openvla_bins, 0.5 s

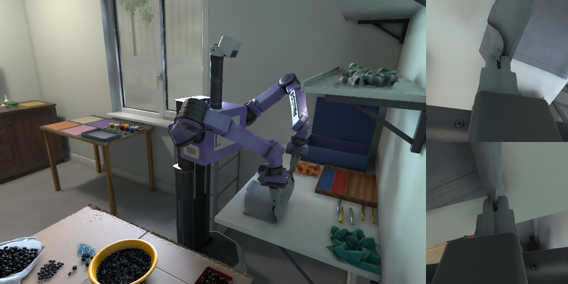R 249 236 1031, 12 96 26, 86 3 -51, 4. L 376 127 1224, -13 96 23, -95 -18 24, 3. Base. Camera 651, 2 -94 -33

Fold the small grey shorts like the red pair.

107 125 140 121 131 119 0 93 125 149 117 194 147 0 128 128 128
